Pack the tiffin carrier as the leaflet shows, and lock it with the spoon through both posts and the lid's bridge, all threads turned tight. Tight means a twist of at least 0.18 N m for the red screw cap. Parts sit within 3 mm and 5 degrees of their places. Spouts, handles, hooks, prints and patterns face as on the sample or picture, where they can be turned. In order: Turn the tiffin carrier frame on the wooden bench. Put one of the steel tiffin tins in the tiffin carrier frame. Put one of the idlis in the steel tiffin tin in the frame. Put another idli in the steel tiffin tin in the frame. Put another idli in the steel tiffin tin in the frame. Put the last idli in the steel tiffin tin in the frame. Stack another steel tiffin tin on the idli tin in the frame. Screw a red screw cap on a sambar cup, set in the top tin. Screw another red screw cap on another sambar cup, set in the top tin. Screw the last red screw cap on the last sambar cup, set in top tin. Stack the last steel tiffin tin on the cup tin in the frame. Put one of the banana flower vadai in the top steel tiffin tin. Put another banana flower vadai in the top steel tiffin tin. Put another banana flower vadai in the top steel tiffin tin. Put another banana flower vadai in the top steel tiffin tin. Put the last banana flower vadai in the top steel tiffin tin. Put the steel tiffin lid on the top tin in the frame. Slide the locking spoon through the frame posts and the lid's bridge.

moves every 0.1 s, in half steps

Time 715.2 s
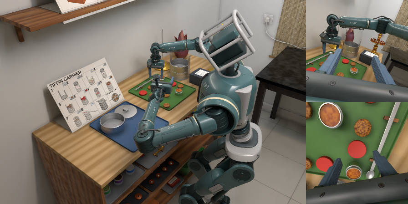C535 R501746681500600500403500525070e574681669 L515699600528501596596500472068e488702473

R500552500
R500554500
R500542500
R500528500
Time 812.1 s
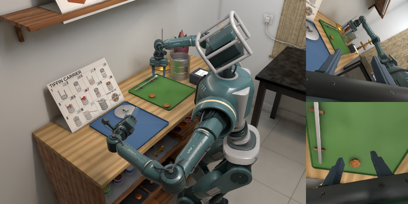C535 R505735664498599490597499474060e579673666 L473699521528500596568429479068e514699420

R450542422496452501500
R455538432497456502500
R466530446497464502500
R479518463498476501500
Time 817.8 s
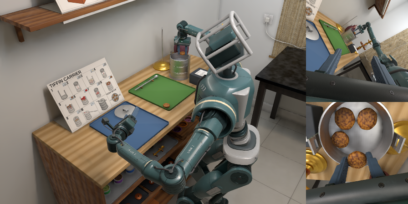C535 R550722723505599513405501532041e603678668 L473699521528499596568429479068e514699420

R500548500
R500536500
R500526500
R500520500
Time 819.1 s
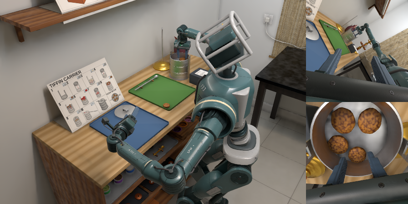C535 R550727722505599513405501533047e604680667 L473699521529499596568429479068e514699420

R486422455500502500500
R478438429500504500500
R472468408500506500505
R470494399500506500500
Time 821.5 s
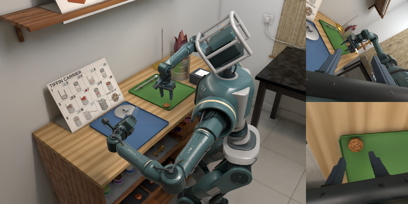C535 R517745617507599513414500551052e564676662 L473699521529499596568429479068e514699420

hold
hold
hold
R500518500
R500538500
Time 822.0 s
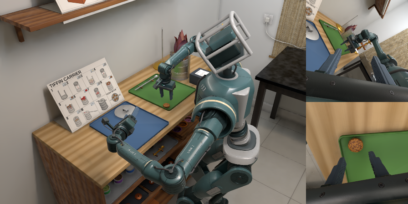C535 R517745617507599512414500551052e564676662 L473699521528499596568429479068e514699420

R500552500
R500554500
R501542502
R500528500500500500500
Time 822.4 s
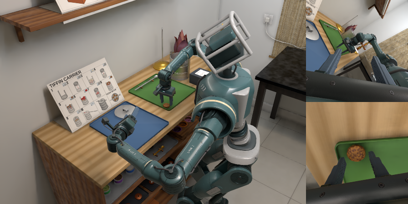C535 R517756617507599513414500551052e563681662 L473699521528499596568429479068e514699420

R500520500
R500516500
R500508500
hold
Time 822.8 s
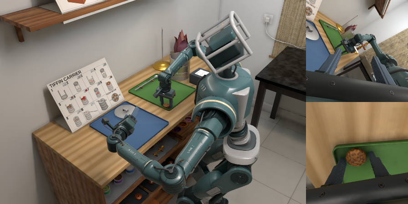C535 R517760617508599513414500551052e562683662 L473699521528499596568429479068e514699420

R500500500
R500500500500500500487
hold
hold
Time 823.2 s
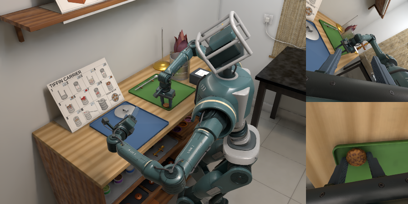C535 R517760617507599513414500551043e562683662 L473699521528499596568429479068e514699420

hold
R500488500
R501464502
R503438513500494500500e521466507
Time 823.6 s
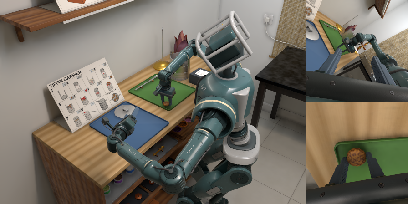C535 R517755618507599513414500550041e563681662 L472699521529499596568429479068e514699420

R507420535500488500500
R510416558497482500500
R514426577497476500500
R517440591497470500500
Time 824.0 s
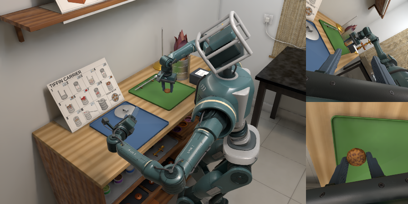C535 R519740628506599512408501539041e576675666 L473699521529499596568429479068e514699420

R519450597500468500500
R519460599500466500500
R520464604500464500500
R521468605499464498500
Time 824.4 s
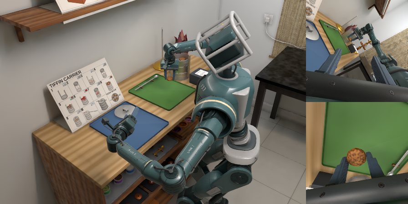C535 R524730653502599511401501512041e592677668 L473699521529499596568429479068e514699420

R519468607500464500500
R520470604500466500500
R519470607501464502500
R521470605503464500500
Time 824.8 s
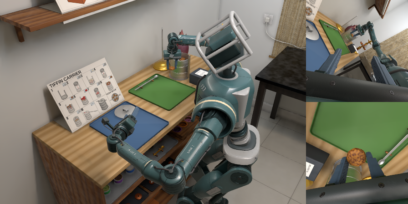C535 R528723675498599511401500486041e602679668 L473699521528499596568429479068e514699420

R521470605503464500500
R520470604502464499500
R518470605502464499500
R518474605503464500500e489486499
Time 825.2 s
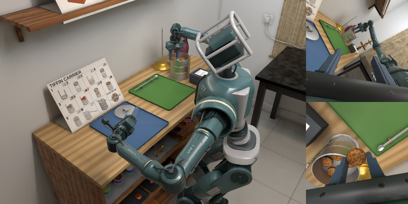C535 R532717698496599510408500461041e603679667 L473699521528499596568429479068e514699420

R518476605504464502500
R520482604504466502500
R517496601503466500500
R511514580503472500500
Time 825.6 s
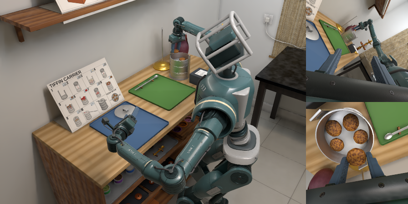C535 R537714720492599510420500440041e598676668 L473699521528499596568429479068e514699420

R506530546503484500500
R503530520503492500500
R499516506
R498504501502500499500
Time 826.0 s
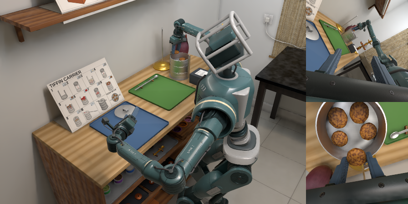C535 R537719724491599510424500435041e596676668 L473699521528500596568429479068e514699420

hold
hold
R500520500
R500540500
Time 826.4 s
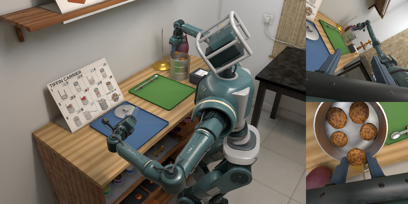C535 R537722724492599511423501436041e596677668 L473699521528499596568429479068e514699420

R500552500
R499548498
R502538499
R502526499
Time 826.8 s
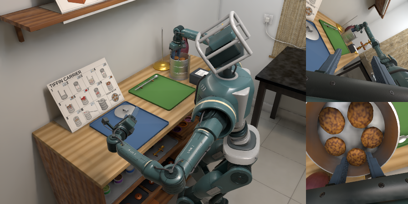C535 R537731724492599511423501436041e597679668 L473699521529499596568429479068e514699420

R500520500
R500516500500500500507
R500510500
hold
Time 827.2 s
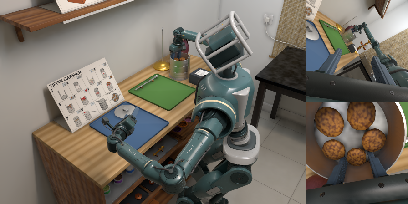C535 R537734724492599511423501436048e598680668 L473699521529499596568429479068e514699420

hold
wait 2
R500478500
R498450501
R497422500
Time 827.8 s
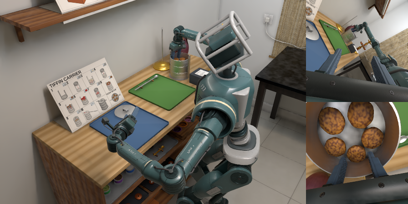C535 R537729724492599511423501436048e597679668 L473699521529499596568429479068e514699420

R498408497
R487420480498506501500
R471444459497514500500e492478496
R455478436497522500500
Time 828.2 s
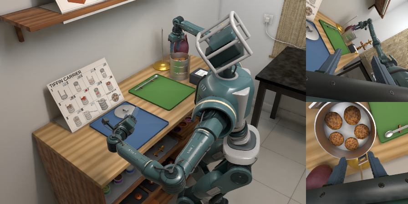C535 R534713720492599510421500439048e595675668 L473699521529499596568429479068e514699420

R443506420496526501503
R441524414496528501500
R438526414496528501500
R440526413494528502500
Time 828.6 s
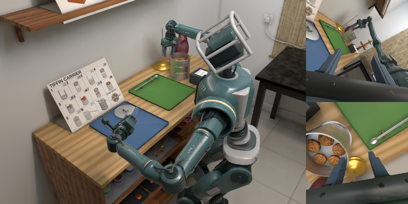C535 R523715704493599510411499454051e593675668 L473699521529499596568429479068e514699420

R440526413494530502500
R439526415496530501500
R439528415496528501500e456490496
R440528413496528501500
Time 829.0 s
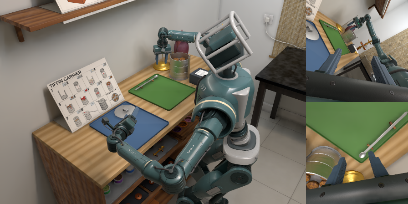C535 R509721683495600508403497477051e585674667 L473699521529499596568429479068e514699420

R440526413496530501500
R440526413494530499500
R439526415496528501500
R438526414496528501500
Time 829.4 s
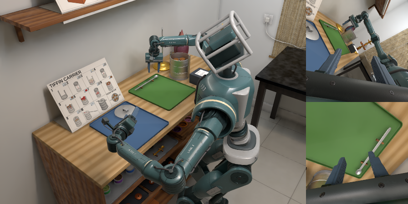C535 R497726667496600506400497496051e572673665 L473699521528499596568429479068e514699420

R439526415496530501500
R439526415497530500500e430498471
R441526414497528500500e427494465
R440526413497528500500
